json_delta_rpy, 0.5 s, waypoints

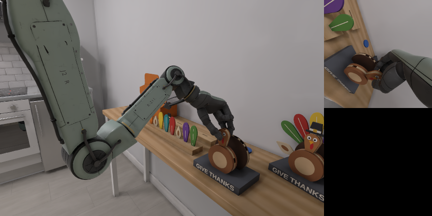R 528 -186 168, -11 -63 -77, 98 -19 1, 27, tips 19 33 148, 31 79 150, 9 79 150, -13 49 74. Base. Camera -39 -408 429, 71 64 -28, 67 -74 0

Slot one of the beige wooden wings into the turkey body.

{"arm": {"position": {"x": 4.1, "y": 13.6, "z": 41.0}, "thumb": {"thumb_x": 0.0, "thumb_y": -0.1, "thumb_z": 0.9}, "index": {"index_x": 0.0, "index_y": -1.0, "index_z": 0.0}, "middle": {"middle_x": 0.0, "middle_y": 0.1, "middle_z": 0.0}, "ring": {"ring_x": 0.0, "ring_y": -0.6, "ring_z": 4.8}}}
